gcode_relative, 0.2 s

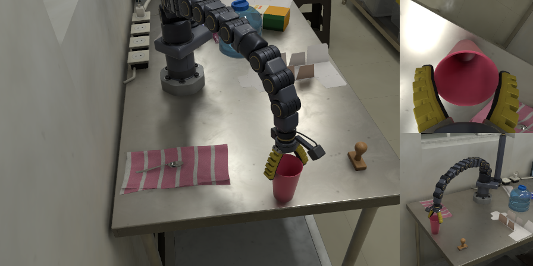R 559 -232 108, 13 -6 -99, -40 -92 0, 68. Camera 827 -797 791, -51 53 -68, 76 64 -7

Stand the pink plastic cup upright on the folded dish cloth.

G91 G1 X-5.9 Y-1.2 Z13.1 A0.0 B0.0 C0.0 S62.5
